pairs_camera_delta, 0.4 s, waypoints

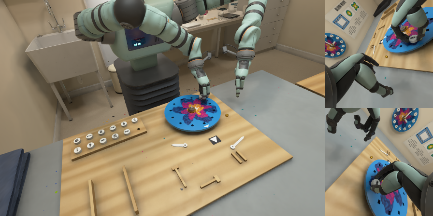R 171 -54 721, 10 78 62, 22 59 -78, 17, tips 13 25 105, 18 53 105, 4 54 106. L 302 -77 692, 11 78 62, 28 -62 73, 48, tips 13 2 103, 12 -80 105, 5 -37 62. Base. Camera 480, -10 -78 -62

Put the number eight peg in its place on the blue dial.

R: position x=+0 y=+3 z=+2 rotation rx=-0.1 ry=-0.3 rz=-0.5 grip=-15 thumb thumb_x=-1 thumb_y=+10 thumb_z=-3 index index_x=+0 index_y=-2 index_z=+0 middle middle_x=+0 middle_y=-9 middle_z=-3 | L: position x=+0 y=+0 z=+0 grip=-1 thumb thumb_x=+0 thumb_y=+0 thumb_z=+0 index index_x=+0 index_y=+0 index_z=+0 middle middle_x=+0 middle_y=+0 middle_z=+0 | base forward=+0 left=+0 turn_left=+0.0
